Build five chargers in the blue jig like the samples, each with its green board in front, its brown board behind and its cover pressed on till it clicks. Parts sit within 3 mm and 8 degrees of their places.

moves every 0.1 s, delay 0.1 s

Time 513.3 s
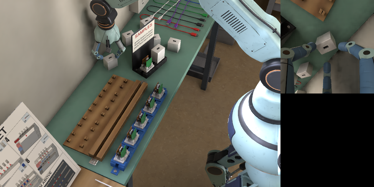C550 R467739501498599512408494539053t500466647i530517647m470517646e533629462

hold
R500501500
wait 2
R500504500
R500508500
R500510500499500501500
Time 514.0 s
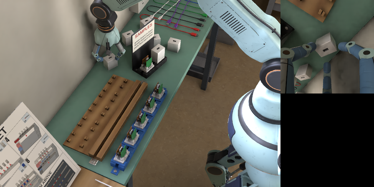C550 R467742501498599512408493539053t500466647i530517647m470517646e532631462

R500510500
R500509500500500500500
R500509500t500505500i496497500m504498500
R500506500
R500504500t500505500i496498500
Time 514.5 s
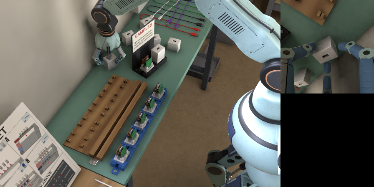C550 R466747501498599512408493539048t500468647i528516647m472516646e530633463

Rt500505500i496498500m504498500
Rt500505500i496498500
Rt500505500i496498500m504498500
R500501500t500500499i496498500m499500500
Rt500499500i496498500
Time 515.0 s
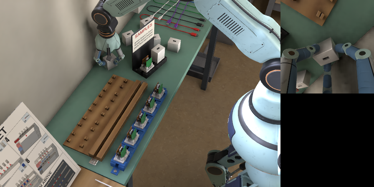C550 R466747501498599512408493539038t500474647i523513647m475515647e530634463

Rt500506498i495497498m506496498
Rt500510497i491495496m511493496
hold
R500499500t500509497i491495496m511493496
R500496500
R500491500
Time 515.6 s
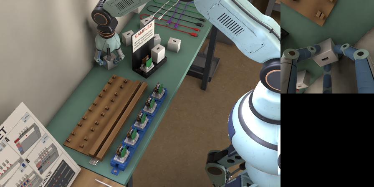C550 R466747501498599512408493539035t500475646i520512646m476514646e530634463

R501482498500499500500
R501473493500497500500
R502467481500495500500
R504465469500494499500
R506471458500494499500t500509497i491495496
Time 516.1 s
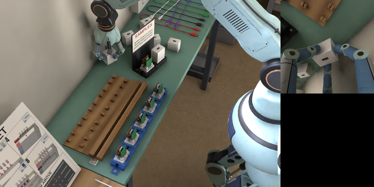C550 R467733494497599512406493533035t500476646i520512646m476514646e536624457

R507479451500494500500t500511496i489494495m513491495
R507487447499494500500t500512495i488493494m514491494
R507493446499493499500i487492494m515490493
R507497446500493499500t500512495
R508499445500494499500t500510496i490494495m513491494
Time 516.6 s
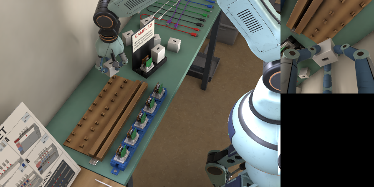C550 R471726469496599512403493522034t500476646i520512646m477514646e542615446

R508500444499494500500t500509497i491495497m511492496
R508500445499493500500i492496497m510493496
R508500446499493499500t500510496i490495496m512492495
R507500445500494499500t500511496i489494495m512491495
R507500445500494500500t500512495i488493494m514490494
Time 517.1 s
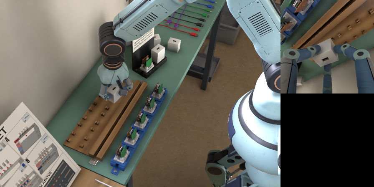C550 R476726436495599512401494509034t500476646i520512646m477514646e546610431

R508500446499494500500
R508500445499493500500i487493494m515490493
R508501445499493500500t500512495
R507501447499494499500t500511496i489494495m513491494
R507502450500494499500t500512495i488493494m515490493
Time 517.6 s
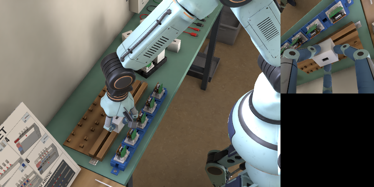C550 R480726409493599511400494498034t500476646i520512646m477514646e548609422

R506503460500495500500
R504503471499496500500
R502504486
R500504496t500509497i492496497m510492496
hold
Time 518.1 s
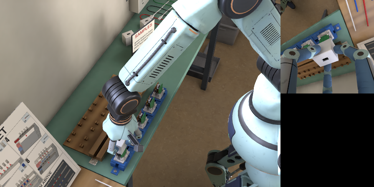C550 R482728393493599511401494491034t500476646i520512646m477514646e547611414

hold
Ri492496497
hold
Rt500511496i490495496m513491495
R501502500502499499500t500515493i485492492m518488491
R501503500504499498500t500516493i483491492m519487490
R501504500503499498500
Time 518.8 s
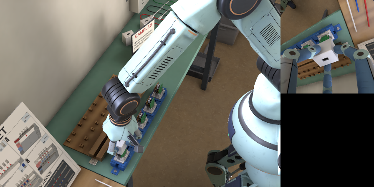C550 R482729393494599513401496490033t500476646i519512645m477514646e546612413

R501505501m519487490
R500506500
R500505500
R500505500
R500505500
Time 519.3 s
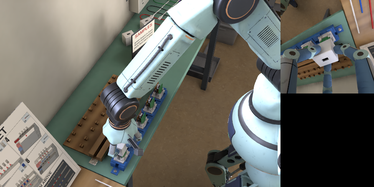C550 R482731393495599514401497490033t500476646i519512646m477514646e545613413

R500505500
R500505500
R500506500
R500506500
R500505500
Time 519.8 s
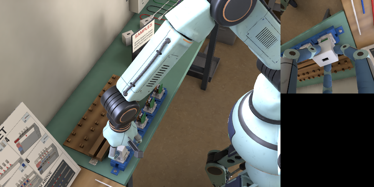C550 R482734393495599514401497490033t500476646i519512646m477514646e543614412

R500505500
R501505500
R501505500
R500505500
R500505500
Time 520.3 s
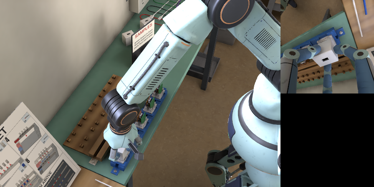C550 R483737393495599514401497490033t500476646i519512646m477514646e542615412

R500505500
R500505500
R500505500
R500505500
R500506501
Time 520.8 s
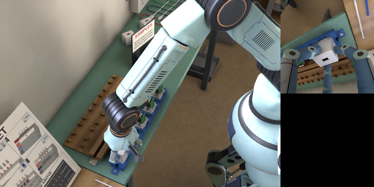C550 R482740393495599514401497490033t500476646i519512645m477514646e540617411

R500507501t500517492i484490492m521486489
R500508500t500519491i482489491m524485487
R500510500t500521490i480488489m526483485
R500512501i479487489
R500513501i478486487m526484486
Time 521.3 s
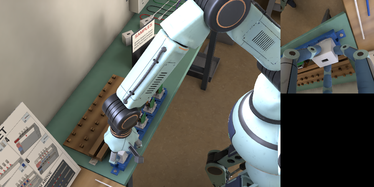C550 R482741393495599514401496490032t500477646i518512644m477514646e540617411

R500513501
R499500500
hold
hold
hold
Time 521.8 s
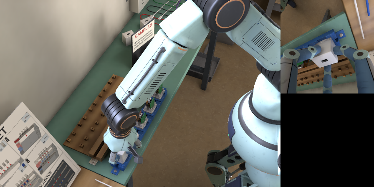C550 R482741393495599514401497490032t500477646i517511644m477514646e540617411

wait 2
R501501501t500511496i489493495m514491494
R501500501t500501500i499500500m501500500
Rt500498500i502501500m498501500
Rt500496500i503502500m497502500
Rt500496500i503501500m497501500
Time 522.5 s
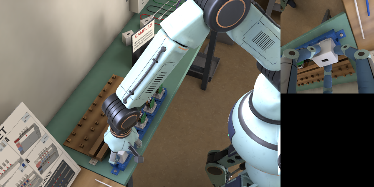C550 R482741393495599514401497490037t500474646i520513645m475517646e540617411

Rt500497500
R500499500m500499500
R500497500t500498500i502501501
R500494500t500498500i504501501m500499500
R500489500t500498500i504502501
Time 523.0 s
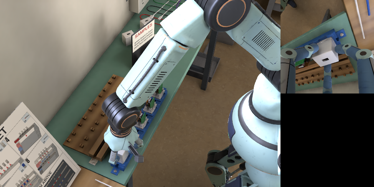C550 R483739393495599514401497490043t500470646i523514645m473516646e541616411

R499484500t500496500i506503501m497501500
R500475500500497500500t500496500
R500466500500493499500
R500457504500490498500
R500453510501489498500
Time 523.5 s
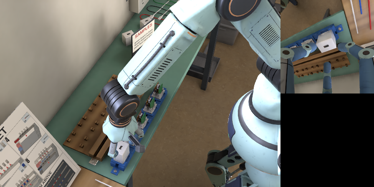C550 R483724394495599513402498481052t500466646i529517646m471517646e548610415

R500453521501488499500i501500500
R500460533500488498500
R501471543500488498500
R500480549501488498500
R500488554501488498500
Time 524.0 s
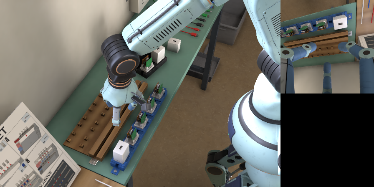C550 R483705413495599512409500459053t500466646i530517646m470517646e560602425

R500494554501489498500
R501497555501488499500
R501499555501488499500
R501500554501488498500
R500501555501488498500
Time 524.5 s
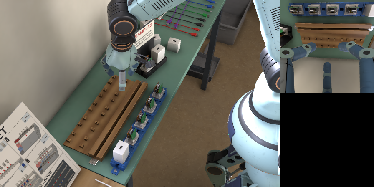C550 R483703442495599511420503440053t500466646i530517646m470517646e563600433

R500500555502488499500
R501500555502488499500
R501500555501488499500
R501501555501488499500
R500501554501488499500
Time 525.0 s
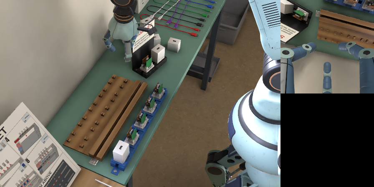C550 R483703469494599511434504425053t500466646i530517646m470517646e561601440

R501500555501488498500
R501500554502488498500
R501500555502488499500
R501501555501488499500
R501503555501488499500
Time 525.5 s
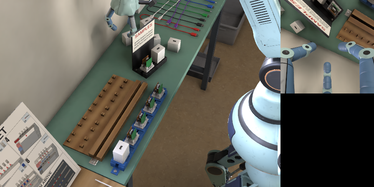C550 R484703498494599510453507412053t500466646i530517646m470517646e557606451

R500506554501488499500
R500510554501488499500
R501518551501488499500
R501526546502488499500
R500536536502488499500
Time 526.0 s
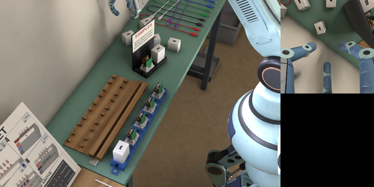C550 R484709527495599509475508404053t500466646i530517646m470517646e550616467

R500545525501488499500
R500550514501488500500
R500549504501489500500
R500541499501491500500
R500531499501494500500
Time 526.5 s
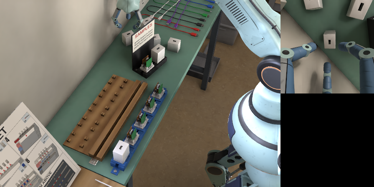C550 R484735537494599509498509400053t500466646i530517646m470517646e543631479

R500518499501497500500
R500509499
R500504499
hold
hold
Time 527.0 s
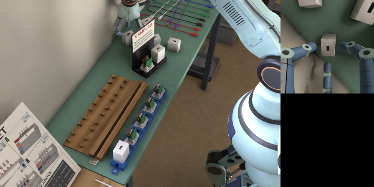C550 R484740537494599510500510401053t500466646i530517646m470517646e541633480

R499504500
R498508499
R498510499
R499510500
R500509500
R500509500t500504500i496498500m504498500
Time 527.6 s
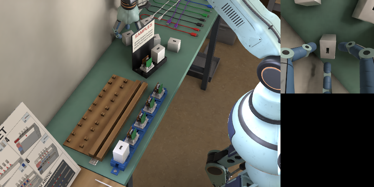C550 R483745537494599510500510401053t500466646i530517646m470517646e540636481

R500507500
R500505500t500504500i496498500m504498500
Rt500504500i496498500m504498500
Rt500504500i496498500m504498500
R500500500t500504500i496498500m504497500
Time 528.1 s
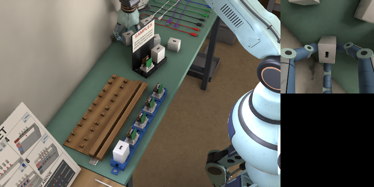C550 R483747536494599510500510401043t500471646i525515646m475515646e539637481

Rt500499500i501500500m504497500
Ri501500500m504497500
Rt500501500i499499500m501500500
Rt500505499i494496498m504498498
Rt500507498i492495497m506497497
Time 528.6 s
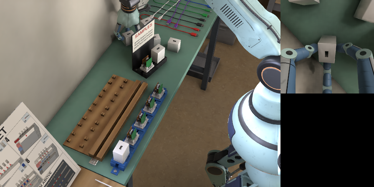C550 R483747536494599510500510401038t500471646i525514647m480512647e539637481

Rt500507498i491494497m507496497
R500496500t500508497i490494496m508495496
R500491500i489493496m509495496
R500483500
R500474500
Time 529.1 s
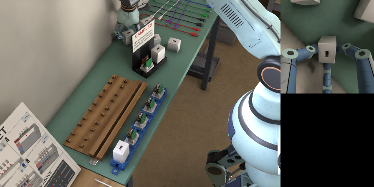C550 R483746536494599510500510401034t500474646i522514646m481511645e540636481

R500462500
R500452500
R500447500
R500446498t500509497i488492495m510495496
R500450490t500510496i487491494m511494495
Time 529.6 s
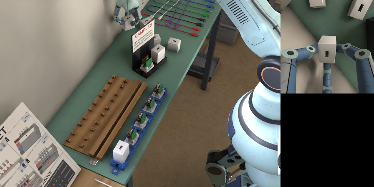C550 R483721536493599510500510401034t500474646i522514646m481511645e546624475

R500452480t500511496i486491493m512493494
R502460468
R503470460500501500500
R502481460499507500500m512494495
R502488463498513500500
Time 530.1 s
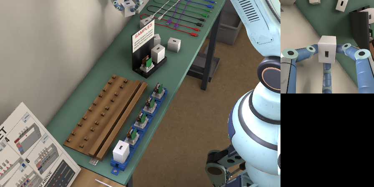C550 R484701523493599511500511401033t500474646i522514646m481510645e552613464

R502494466497517500500
R501496468497518500500
R501497469497518500500
R502498468498518500500
R502500468498518500500
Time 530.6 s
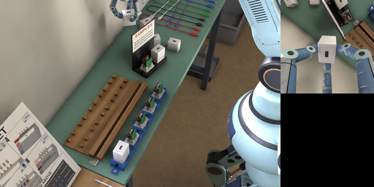C550 R485697503496600508467507406033t500474646i522514646m481511645e558606453

R502500468498518500500
R501500469498518500500
R501499469498519500500
R502500468498519500500
R502500468498518500500
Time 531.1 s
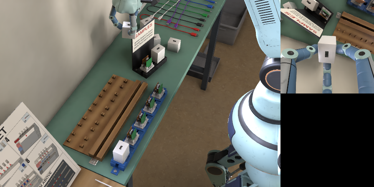C550 R487697486498600507437504423033t500474646i522514646m481511645e561603446

R502500468498518500500
R502500468498518500500i486490493
R502500469498518499500
R502500468498518499500
R501500468498519500500
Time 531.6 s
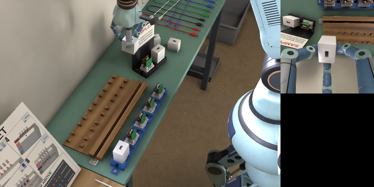C550 R488697469501600505414503448033t500474646i522513646m481511645e563601441

R501500468499519500500
R502500469499518499500
R502500468498518499500
R502500468498518499500
R502500469499518499500
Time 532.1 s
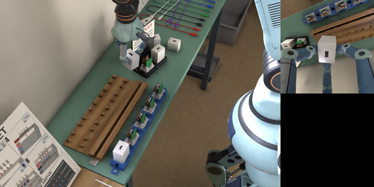C550 R489697453502600502403503478033t500474646i522513646m481511645e565599437

R502501468499519499500
R501502469499518499500
R501504469499518499500
R502506469499518498500
R502508469499518498500
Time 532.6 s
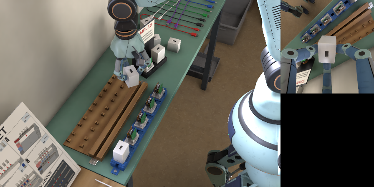C550 R490698436505600500401505512033t500474646i522513646m481511645e565599433

R502510470500518499500
R502513472500519499500
R502517474499519499500
R501521478499518498500i487489493m511495495
R501525481500518498500
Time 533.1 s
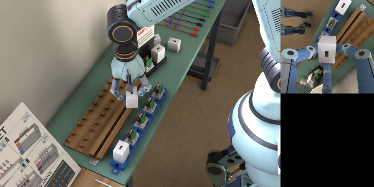C550 R491705420507600498411507545033t500474646i522513646m481511645e562601430

R500528486500518499500
R500529491500518499500
R501529496500518498500
R501529499500517498500
R500524500500513499500
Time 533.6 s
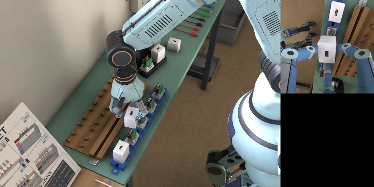C550 R491721413510599495434510575033t500474646i522513646m482511645e551606427

R500516500500509499500
R500510500500505500500
R500506500
hold
hold
